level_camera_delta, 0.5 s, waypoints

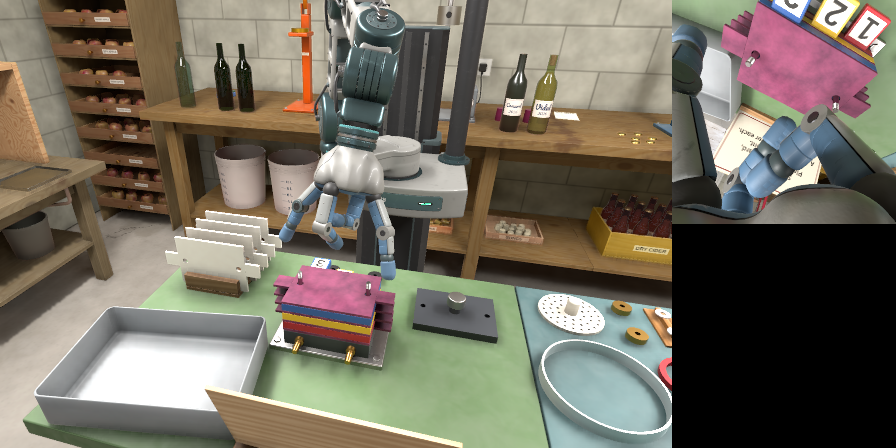R 0 338 539, -19 94 -29, 84 0 -54, 160, tips 0 -95 157, -24 0 99, 0 93 158, 2 0 139. Base. Camera 510, 0 48 88, 100 -1 0

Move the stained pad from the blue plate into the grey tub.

R500518500t500500500i500500499m500499500r514500489 B500500500
